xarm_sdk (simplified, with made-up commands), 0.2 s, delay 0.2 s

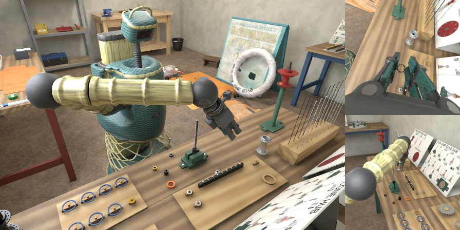R 749 -77 161, 15 59 -79, 97 -23 1, 24. Base. Camera 1081 -672 622, -63 58 -52, 67 74 0
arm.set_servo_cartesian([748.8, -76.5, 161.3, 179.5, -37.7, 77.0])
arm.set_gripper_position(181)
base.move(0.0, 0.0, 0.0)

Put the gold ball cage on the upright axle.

arm.set_servo_cartesian([684.4, -130.6, 216.9, 179.9, -37.4, 77.0])
arm.set_gripper_position(138)
